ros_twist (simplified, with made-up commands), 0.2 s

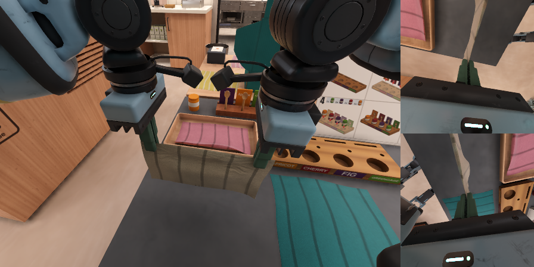R 388 -169 181, 1 1 -100, 91 -42 0, 3. L 476 16 180, -1 0 -100, -91 41 1, 3. Base. Head -14 42. Camera 232 -20 410, 72 -18 -67, -24 -97 0

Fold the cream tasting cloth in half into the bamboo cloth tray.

right_twist: {linear: {x: 0.018, y: -0.009, z: 0.000}, angular: {x: -0.04, y: -0.06, z: 0.00}}
right_gripper: {position: 0.000}
left_twist: {linear: {x: 0.018, y: -0.007, z: 0.000}, angular: {x: -0.01, y: -0.04, z: 0.00}}
left_gripper: {position: 0.002}
cmd_vel: {linear: {x: 0.000, y: 0.000}, angular: {z: 0.00}}
head: {pan: 0.00, tilt: 0.00}
